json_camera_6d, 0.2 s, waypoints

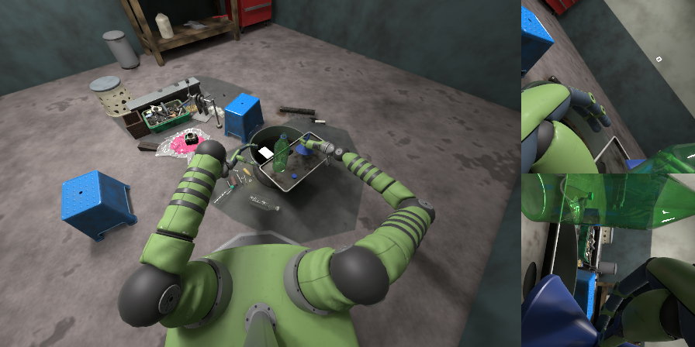R 290 -204 1063, -1 -47 88, -99 -12 -8, 13, tips 14 28 147, 23 55 144, 6 57 144. L -27 -107 1018, 100 -1 4, 3 84 -54, 115, tips 15 24 142, 23 -106 144, 6 -106 143. Camera 1189, 0 -56 -83
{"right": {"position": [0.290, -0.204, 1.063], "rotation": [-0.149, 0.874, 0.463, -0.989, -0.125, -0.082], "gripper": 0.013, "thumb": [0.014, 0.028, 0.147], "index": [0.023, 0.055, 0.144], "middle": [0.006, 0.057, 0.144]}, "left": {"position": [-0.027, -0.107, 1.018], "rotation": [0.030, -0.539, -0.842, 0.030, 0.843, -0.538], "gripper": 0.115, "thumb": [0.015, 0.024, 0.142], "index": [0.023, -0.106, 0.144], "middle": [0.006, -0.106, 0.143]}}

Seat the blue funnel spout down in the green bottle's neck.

{"right": {"position": [0.280, -0.222, 1.026], "rotation": [-0.265, 0.925, 0.271, -0.963, -0.237, -0.130], "gripper": 0.000, "thumb": [0.019, 0.057, 0.144], "index": [0.020, 0.039, 0.137], "middle": [0.005, 0.044, 0.139]}, "left": {"position": [-0.027, -0.107, 1.018], "rotation": [0.030, -0.539, -0.842, 0.030, 0.843, -0.538], "gripper": 0.115, "thumb": [0.015, 0.024, 0.142], "index": [0.023, -0.106, 0.144], "middle": [0.006, -0.106, 0.143]}}
